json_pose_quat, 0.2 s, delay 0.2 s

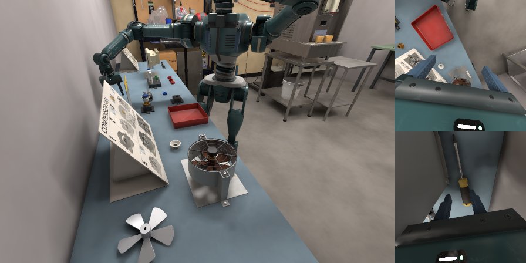R 446 -512 94, -16 5 -99, 73 -67 -16, 42. L 406 95 379, 0 0 -100, 0 100 0, 110. Base. Camera 1192 317 508, -76 -32 -56, -39 92 0
{"right": {"position": [0.446, -0.512, 0.094], "rotation": [0.058, -0.911, -0.403, 0.063], "gripper": 0.042}, "left": {"position": [0.406, 0.095, 0.379], "rotation": [0.000, -0.001, 1.000, -0.001], "gripper": 0.110}, "base": [0.000, 0.000, 0.000]}

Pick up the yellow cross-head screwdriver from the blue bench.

{"right": {"position": [0.446, -0.513, 0.059]}}
